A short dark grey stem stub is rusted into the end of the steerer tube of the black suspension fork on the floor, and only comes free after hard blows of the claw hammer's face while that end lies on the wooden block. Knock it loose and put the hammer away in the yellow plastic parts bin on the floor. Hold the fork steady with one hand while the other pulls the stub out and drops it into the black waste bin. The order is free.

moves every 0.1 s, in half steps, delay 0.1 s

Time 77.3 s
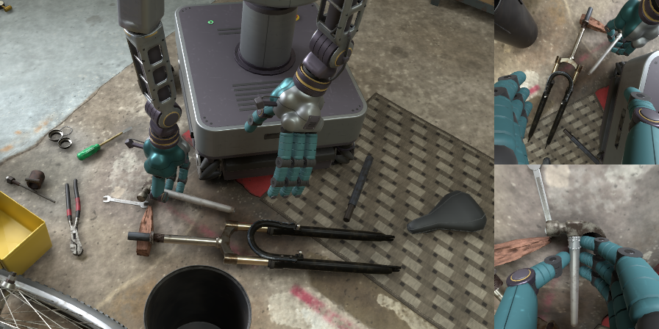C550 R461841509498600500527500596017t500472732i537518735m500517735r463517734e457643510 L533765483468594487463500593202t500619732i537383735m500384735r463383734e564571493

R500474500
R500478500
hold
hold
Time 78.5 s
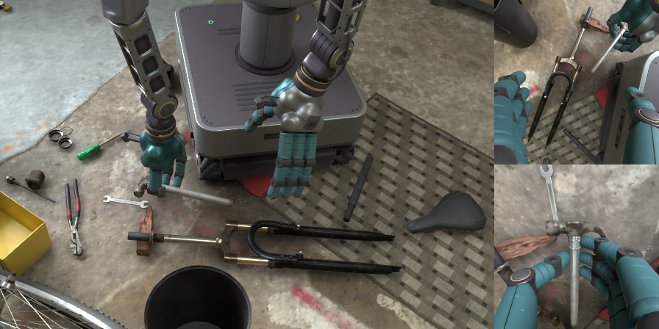C550 R459833508499600497523503597017t500472732i537517735m500517735r463517734e447636507 L533765483468594487463500593202t500619732i537383735m500384735r463383734e564571493

R468462483488488493500
R464470481488488493500
R459482479490490494500
R455490477490490494500
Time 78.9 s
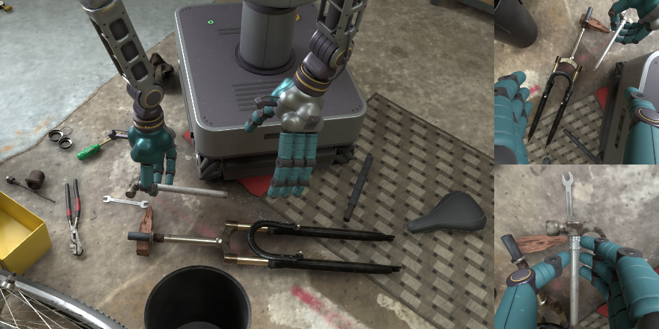C550 R453827504503599489514510598017t500472732i537518735m500517735r463516734e431632513 L533765483468594487463500593202t500619732i537383735m500384735r463383734e564571493

R452494474489490495500
R452494476489490495500
R452494474489492495500
R450494475489492495500
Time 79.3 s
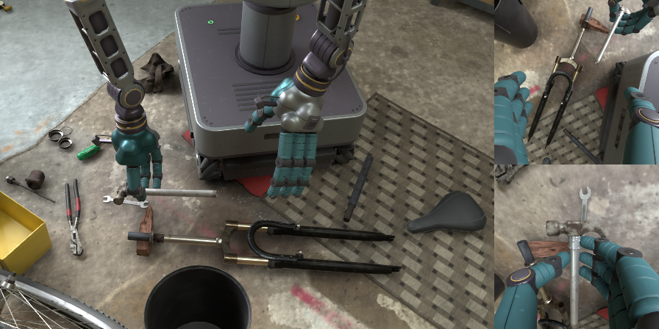C550 R443827498507598484508515599017t500472732i537518735m500517735r463516734e421632522 L533765483468594487463500593202t500619732i537383735m500384735r463383734e564571493

R450494475488492497500
R450494473488492497500
R454498475488492497500
R455504477490492498500
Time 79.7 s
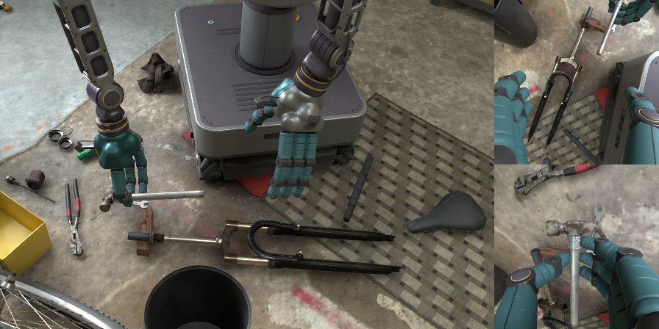C550 R434828493511597479502521598017t500472732i537518735m500517735r463516734e414634533 L533765483468594487463500593202t500619732i537383735m500384735r463383734e564571493

R462514482492494499500i500491496m500487495r500490496
R468522483
R475530488495500502500
R479534487495500502500
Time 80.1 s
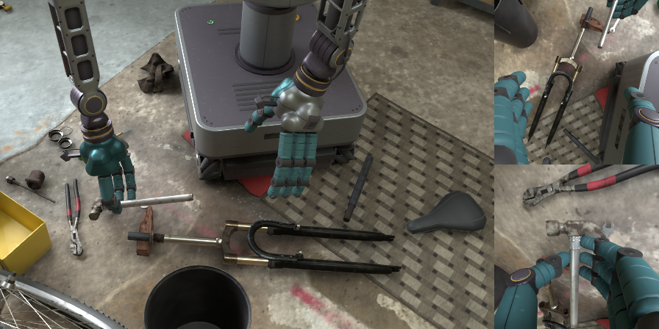C550 R426832488514596477499524597016t500472732i537518735m500517735r463516734e414641542 L533765483469594487463500593202t500619732i537383735m500384735r463383734e564571493

R486530492
R489520495
R497508497
hold
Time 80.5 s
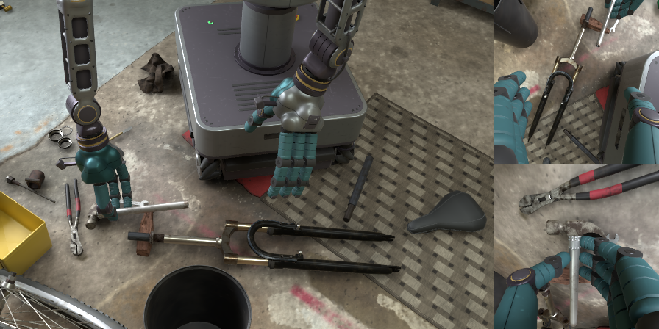C550 R423839487515596476498525597016t500473732i537517734m500517735r463516734e423651547 L533765483469594487463500593202t500619732i537383735m500384735r463383734e564571493

hold
hold
R500494500
hold
